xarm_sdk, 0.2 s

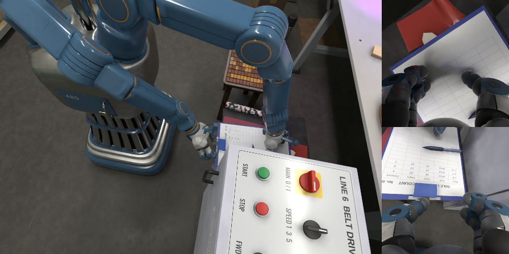R 187 461 486, 15 68 -71, 98 1 22, 54, tips 0 -39 116, 15 37 117, -15 37 117. L 120 719 457, 9 37 -93, 91 -41 -7, 53, tips 0 38 116, 15 -37 117, -15 -37 117. Camera 500 415 1253, -44 -6 -89, -19 98 3
right.set_servo_cartesian([187.3, 461.4, 485.8, 163.2, -41.8, 101.8])
right.set_gripper_position(398)
right.move_thumb(0.0, -39.0, 115.6)
right.move_index(15.3, 37.3, 117.0)
right.move_middle(-15.3, 37.3, 117.0)
left.set_servo_cartesian([120.3, 719.0, 456.8, -175.6, -21.7, 63.9])
left.set_gripper_position(392)
left.move_thumb(0.0, 38.2, 115.6)
left.move_index(15.2, -37.3, 117.3)
left.move_middle(-15.2, -37.3, 117.3)

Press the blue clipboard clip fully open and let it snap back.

right.set_servo_cartesian([187.3, 461.4, 476.5, 163.3, -41.7, 101.8])
right.set_gripper_position(403)
right.move_thumb(0.0, -39.3, 115.6)
right.move_index(15.3, 38.1, 117.2)
right.move_middle(-15.3, 38.1, 117.2)
left.set_servo_cartesian([119.2, 719.5, 450.7, -175.4, -21.5, 63.9])
left.set_gripper_position(396)
left.move_thumb(0.0, 39.0, 116.0)
left.move_index(15.2, -37.1, 117.7)
left.move_middle(-15.2, -37.1, 117.7)
